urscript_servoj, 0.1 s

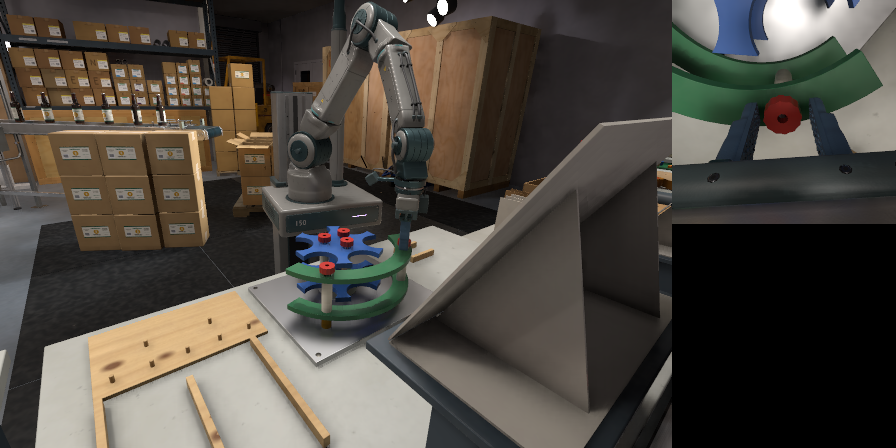R joints -37 29 -30 119 23 38 118, 483 97 149, 0 1 -100, -81 59 0, 43. Torso joints 562. Base. Camera 1098 -338 470, -86 36 -36, 38 93 2
servoj([-0.6519, 0.4993, -0.5200, 2.0728, 0.4054, 0.6642, 2.0630])
rq_move(154)
set_torso([0.562])
set_base([0.000, 0.000, 0.0000])

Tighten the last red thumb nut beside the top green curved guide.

servoj([-0.5634, 0.4783, -0.4108, 2.0721, 0.3189, 0.6494, 1.7122])
